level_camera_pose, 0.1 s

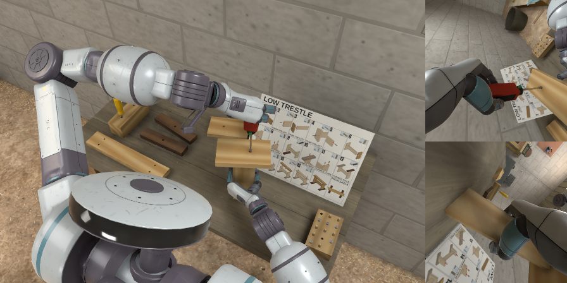R 72 1096 783, 25 2 97, -97 1 25, 25, tips 22 28 150, 30 81 151, 6 66 152. L 79 753 740, 25 70 67, -94 -1 35, 35, tips 24 -30 153, 30 -86 155, 6 -85 155. Base. Camera 1222, -3 77 64, 100 4 0
R518774446525502597403501525025t500500500i500500500m500500500 L520688435525570567406499535035t500500500i500500500m500500500 B500500500

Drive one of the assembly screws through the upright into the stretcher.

R518774446523501597403502523010t503543486i499485497m500492497 L520689435526570566407500537020t502451480i500536486m500517493
